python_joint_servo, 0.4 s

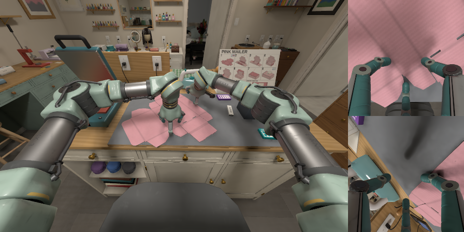R joints 91 17 -90 63 -141 76 91, 768 -122 911, 63 0 -78, -39 86 -32, 73, tips 0 -45 146, 38 22 146, -39 23 146. L joints 93 17 -87 99 -134 111 -14, 518 22 895, 20 0 -98, 49 -87 10, 74, tips 0 45 147, 39 -22 147, -38 -22 146. Torso joints 265. Base. Head 1 41. Camera 111 1 1308, 75 1 -66, 2 -100 0
right.servo_j([1.587, 0.305, -1.573, 1.096, -2.455, 1.320, 1.587])
right.gripper.move(0.073)
right.move_thumb(0.000, -0.045, 0.146)
right.move_index(0.038, 0.022, 0.146)
right.move_middle(-0.039, 0.023, 0.146)
left.servo_j([1.631, 0.295, -1.525, 1.729, -2.343, 1.941, -0.251])
left.gripper.move(0.074)
left.move_thumb(0.000, 0.045, 0.147)
left.move_index(0.039, -0.022, 0.147)
left.move_middle(-0.038, -0.022, 0.146)
torso.move(0.265)
base.move(0.000, 0.000, 0.000)
head.move(0.018, 0.714)

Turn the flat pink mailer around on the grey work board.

right.servo_j([1.593, 0.318, -1.581, 1.122, -2.429, 1.359, 1.571])
right.gripper.move(0.075)
right.move_thumb(0.000, -0.046, 0.146)
right.move_index(0.039, 0.023, 0.146)
left.servo_j([1.619, 0.308, -1.524, 1.714, -2.352, 1.935, -0.277])
left.move_middle(-0.039, -0.022, 0.147)
